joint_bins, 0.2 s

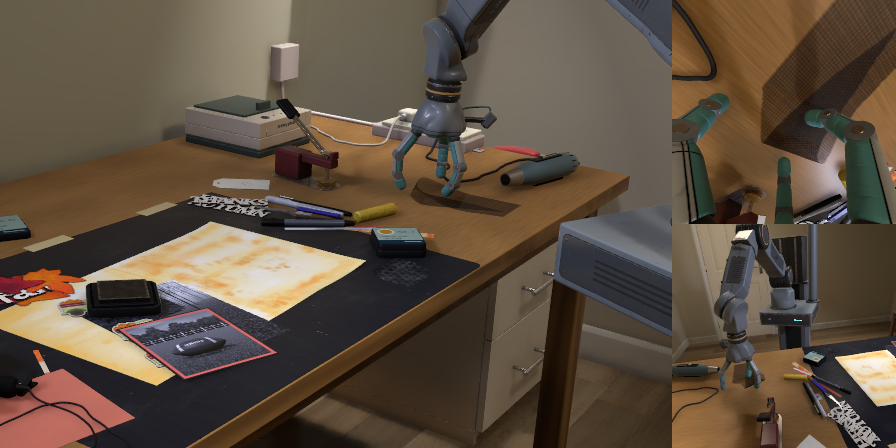R joints -3 56 82 -9 46 -142, 653 37 23, 4 3 -100, -64 76 0, 92, tips 0 -74 146, 31 18 147, -45 26 147. Torso joints 474. Camera -719 1097 525, 80 -51 -32, -52 -85 5

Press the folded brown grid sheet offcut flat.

126 124 124 125 137 141 136 128 137 128 128 128 128 134 125 128 128
